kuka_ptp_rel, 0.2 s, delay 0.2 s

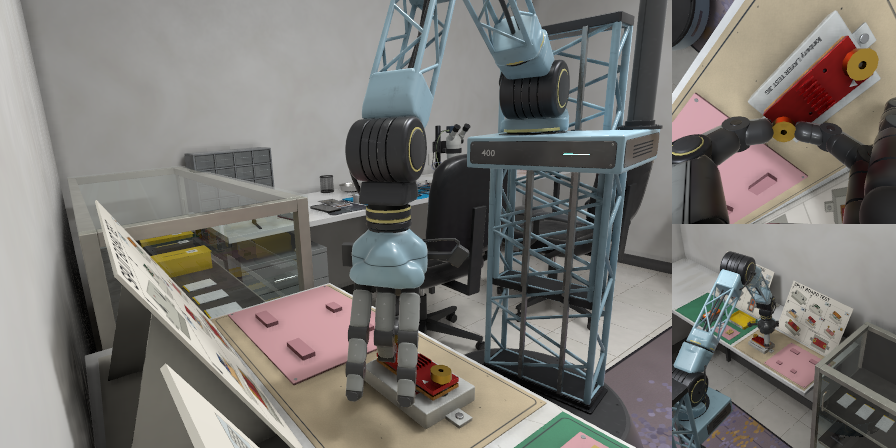R joints -6 52 6 94 -8 34 -18, 768 123 41, 1 0 -100, 83 55 1, 20, tips 0 -23 157, 30 114 166, 0 20 159, -30 114 166. Torso joints 567. Camera 1173 480 357, -64 -73 -24, -74 67 -6

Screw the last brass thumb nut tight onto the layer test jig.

PTP_REL {A1 -3.66, A2 0.07, A3 -5.11, A4 0.03, A5 7.03, A6 0.17, A7 16.33}
GRIP(4.8)
SET_index({index_x 0.0, index_y -1.1, index_z 0.5})
SET_ring({ring_x 0.0, ring_y -1.4, ring_z 0.5})
